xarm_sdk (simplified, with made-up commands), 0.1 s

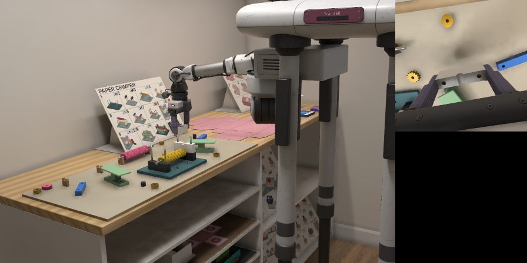R 766 -244 949, 1 0 -100, 10 -99 1, 83. Base. Camera -369 1233 1381, 56 -79 -23, -82 -57 -4
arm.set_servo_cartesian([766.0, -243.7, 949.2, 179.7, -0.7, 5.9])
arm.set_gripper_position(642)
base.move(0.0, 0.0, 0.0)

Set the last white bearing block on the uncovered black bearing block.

arm.set_servo_cartesian([751.1, -209.1, 986.0, 179.9, -0.3, 14.8])
arm.set_gripper_position(565)
base.move(-0.1, 0.0, 0.0)
